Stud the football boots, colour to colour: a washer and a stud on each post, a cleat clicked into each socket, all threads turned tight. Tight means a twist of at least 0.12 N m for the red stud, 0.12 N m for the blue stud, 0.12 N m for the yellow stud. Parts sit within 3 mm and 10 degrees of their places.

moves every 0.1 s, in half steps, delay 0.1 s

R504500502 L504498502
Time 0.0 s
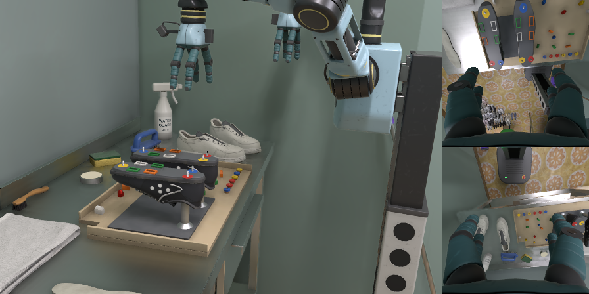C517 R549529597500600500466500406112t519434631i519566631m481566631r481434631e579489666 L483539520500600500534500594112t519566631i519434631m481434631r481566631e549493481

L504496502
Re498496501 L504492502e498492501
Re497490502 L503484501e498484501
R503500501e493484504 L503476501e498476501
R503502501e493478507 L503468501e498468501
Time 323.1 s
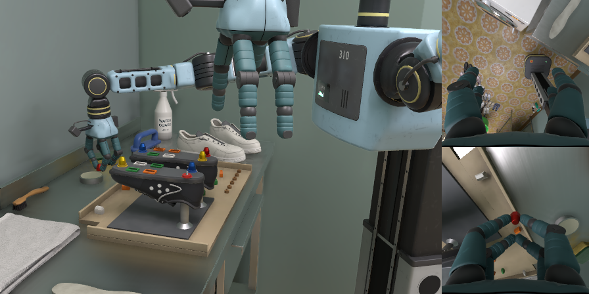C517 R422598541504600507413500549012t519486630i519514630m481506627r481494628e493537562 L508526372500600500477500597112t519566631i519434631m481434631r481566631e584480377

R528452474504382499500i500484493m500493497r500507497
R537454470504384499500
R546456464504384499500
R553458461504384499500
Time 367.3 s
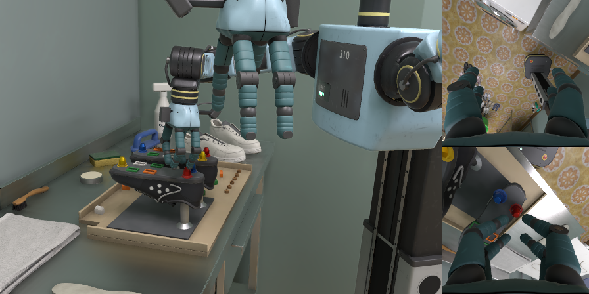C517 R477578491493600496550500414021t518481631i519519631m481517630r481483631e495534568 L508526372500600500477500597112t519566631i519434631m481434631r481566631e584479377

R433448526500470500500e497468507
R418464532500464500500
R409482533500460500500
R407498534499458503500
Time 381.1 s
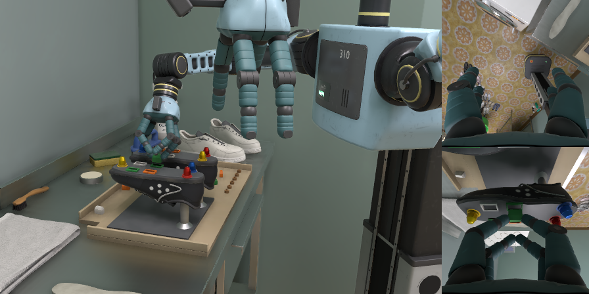C517 R462580505489587451598500478016t519484630i519516631m481508628r481493628e512532595 L508526373500600500477500597112t519566631i519434631m481434631r481566631e584479377

R501502502t500505499i500491497r500499501
R501506502i500492498m500502501r500498501
R501510502t500504499i500494498m500503501r500496501
R501510502498502501500t500503499i500495498m500504501r500496501
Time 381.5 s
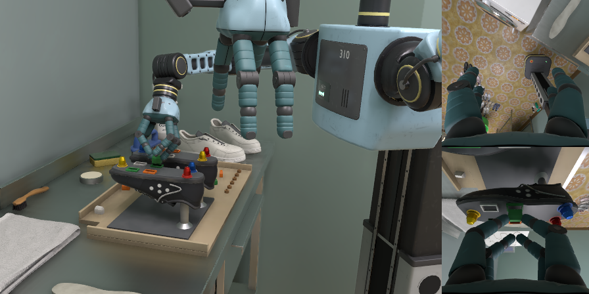C517 R462581505489587451598500478017t519484631i519517631m481510629r481492629e512533595 L508526373500600500477500597112t519566631i519434631m481434631r481566631e584479377

R501510502t500502499i500496498m500504501r500496501
R501510502i500496499m500504501r500496501
R501508502t500502500
Rt500504499i500493498m500498499r500502499
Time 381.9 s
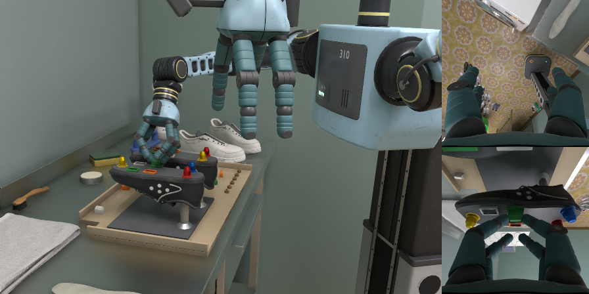C517 R462583505489586451597500477017t519483631i519517631m481514630r481487630e512533595 L508526373500600500477500597112t519566631i519434631m481434631r481566631e584479377

R503502501t500507498i500489497m500494498r500506498
hold
Rt500505498i500491497m500498499r500503499
Rt500504499i500493498m500501501r500499501
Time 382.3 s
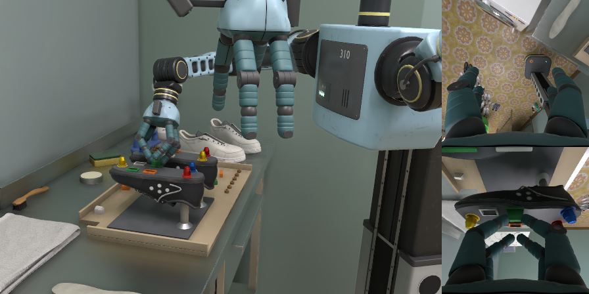C517 R462583505489586451597500477016t518484631i519516631m481509628r481492628e512533595 L508526373500600500477500597112t519566631i519434631m481434631r481566631e584479377

Rt500505499r500499501
R501506502t500510497i500485494m500494498r500506497
R501510502t500516493i500476489m500484492r500515492
R503516501
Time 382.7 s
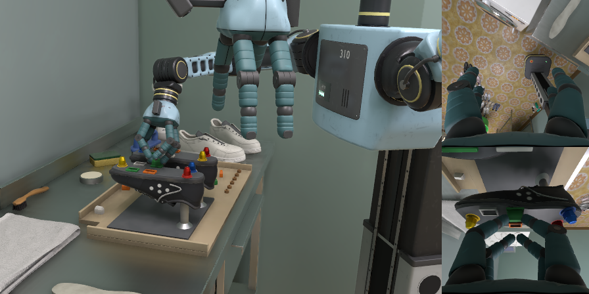C517 R462583505488586451597500477015t518485631i519516631m481507628r481495627e512533595 L508526373500600500477500597112t519566631i519434631m481434631r481566631e584479377

R503522501t500514494i500478490m500489494r500510494
R500528500
R500530500t501516494i500474488m500487493r500513493
R503528501t501519492i500471485m500483490r500517490
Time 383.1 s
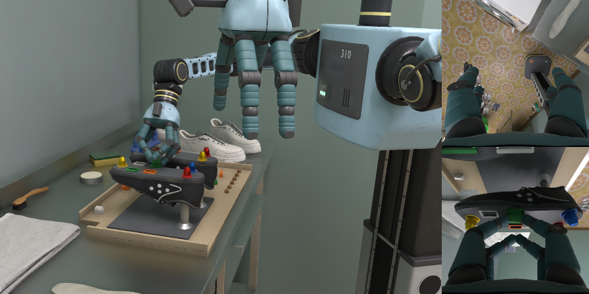C517 R462584505488586451597501477015t518485630i519516631m481506627r481495627e512534595 L508526372500600500477500597112t519566631i519434631m481434631r481566631e584479377

Rt501521491i500468482m500480488r500520488
R502526499501500497500t501521490i500467481m500480487r500520487
Rt501522490m500479487r500520487
Ri500466481m500479486
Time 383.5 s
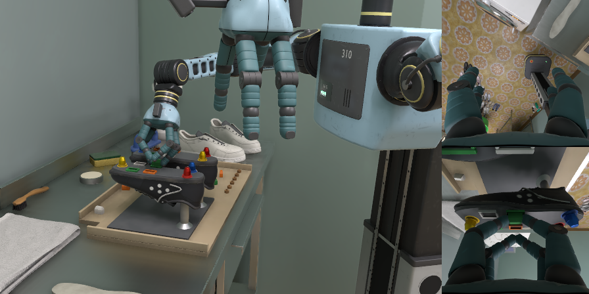C517 R462584505488587452597501477015t518485629i519516630m481506627r481496627e512534595 L508526372500600500477500597112t519566631i519434631m481434631r481566631e584479377

R501524502t501524489i500464479m500476484r500523484
R501520502t501520492i500469484m500482489r500518489
R501512502t501515495i500476490m500489494r500511494
R501504502t501512497i500481493m500494497r500506497
R501498502t501509498i500485495m500497499r500503499
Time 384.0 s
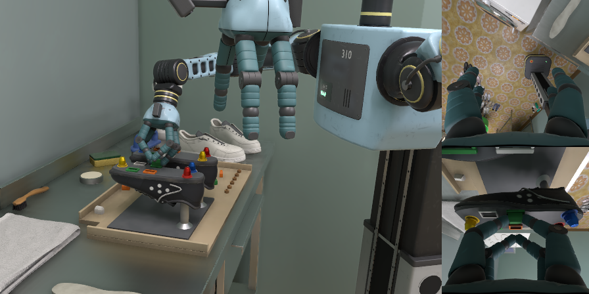C517 R462584505488587452597501477016t518485630i519517631m481506627r481495627e512534595 L508526372500600500477500597112t519566631i519434631m481434631r481566631e584479377

R503496501t501507499i500487496m500499500r500501500
R503492501t501506498i500488496m500501500r500499500
R503492501t501505499i500490497m500502501r500498501
Rt500503499i500492498m500503501r500496501
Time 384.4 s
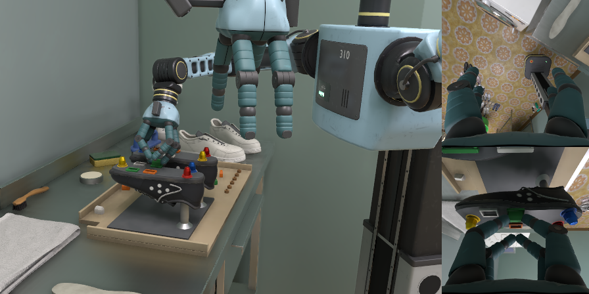C517 R462583505489587452597500477016t519485630i519517631m481508628r481493628e512534595 L508526373500600500477500597112t519566631i519434631m481434631r481566631e584479377

Ri500493498m500504501r500496501
Rt500502499i500494498m500505501r500495501
Rt500502500i500495499r500496502
Ri500494498m500502501r500498501
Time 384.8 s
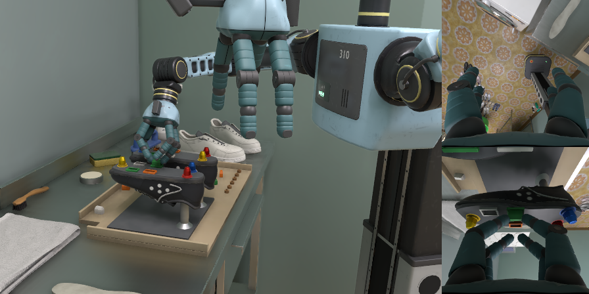C517 R462583505489587451597500477017t518484631i519517631m481513629r481488630e512533595 L508526373500600500477500597112t519566631i519434631m481434631r481566631e584479377

Ri500495498m500500501r500501500
Rt500501499i500499499m500499499r500501499
Rt500499499i500501500m500500499r500500499
Rt500497500i500504500m500503500r500497500
R503496501t500496500i500504500m500504500r500496500
R504488507t500497500m500504500r500495500
R507476517m500504501r500495501
R510472544t500499500m500504501r500495501
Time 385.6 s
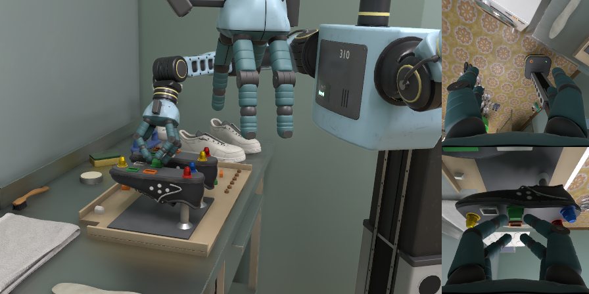C517 R462582505489587451597500477025t518480631i519521631m481516629r481484629e513533596 L508526372500600500477500597112t519566631i519434631m481434631r481566631e584479377

R516472574
R523476601i500499500m500503501r500497501
R528480619
R529486628502506499500
